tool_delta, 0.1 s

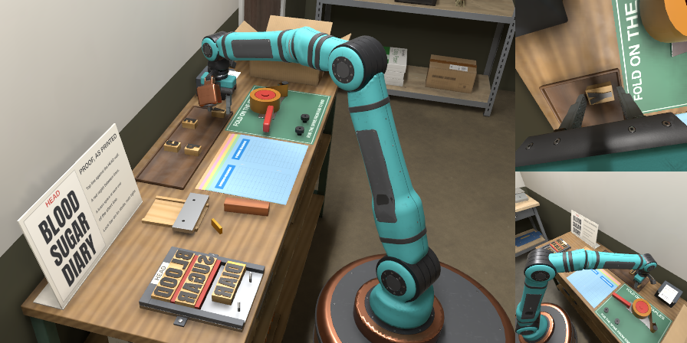R -111 910 1689, 0 100 0, 96 0 -27, 55. Camera 942, 1 57 82, 100 -2 0

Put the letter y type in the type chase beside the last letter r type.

R500500501500500500478
